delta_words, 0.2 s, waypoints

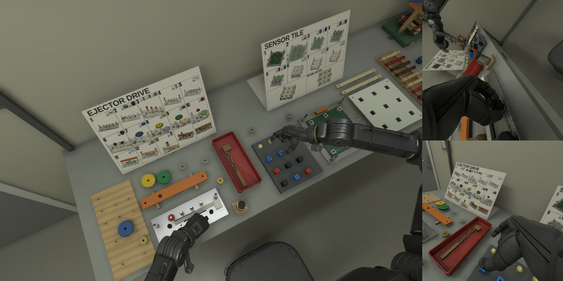R 235 778 328, -40 86 -30, -61 0 79, 31, tips 13 10 105, 12 70 105, 5 37 62, -8 34 55, -18 33 50. L -47 910 77, -14 97 19, -81 0 -59, 19, tips 13 -22 105, 20 -54 105, 5 -54 105, -8 -34 55, -18 -33 50. Base. Camera 940, 0 91 41, 100 0 0

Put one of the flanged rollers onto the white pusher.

R right 1 cw 1 open 1t500500500i500500500m500500499r500500500l500500500 L left 2 up 21 away 5 close 16t501488497i499507498m500507497r500500497l500500499 B500500500
